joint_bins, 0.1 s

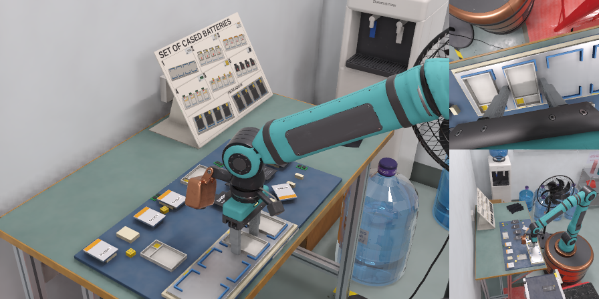R joints -11 -7 129 0 58 12, 515 88 41, 0 1 -100, 2 100 1, 63. Camera 34 904 863, 47 -71 -53, -84 -55 0

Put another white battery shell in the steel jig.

128 128 128 128 128 128 159
